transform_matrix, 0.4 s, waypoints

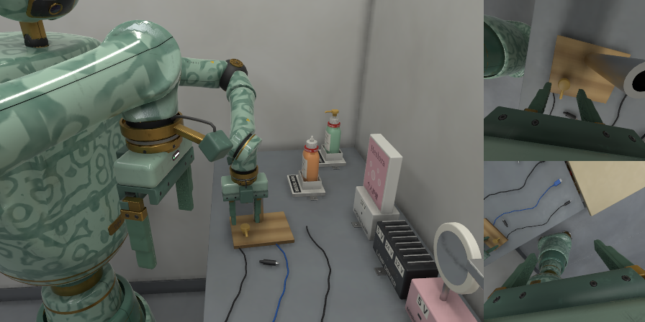R 401 -216 344, 0 0 -100, 0 -100 0, 110. L 397 189 68, -1 1 -100, 93 37 0, 50. Base. Camera 599 -565 637, -23 86 -46, 97 25 -3
right matrix: 1.000 -0.001 -0.001 0.401 -0.001 -1.000 -0.002 -0.216 -0.001 0.002 -1.000 0.344; gripper: 0.110
left matrix: -0.366 0.931 -0.008 0.397 0.931 0.366 0.012 0.189 0.014 -0.003 -1.000 0.068; gripper: 0.050
base: 0.000 0.000 0.000

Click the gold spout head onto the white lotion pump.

right matrix: 1.000 0.000 -0.001 0.401 0.000 -1.000 -0.002 -0.216 -0.001 0.002 -1.000 0.344
left matrix: -0.366 0.931 -0.008 0.395 0.930 0.366 0.011 0.190 0.013 -0.004 -1.000 0.061
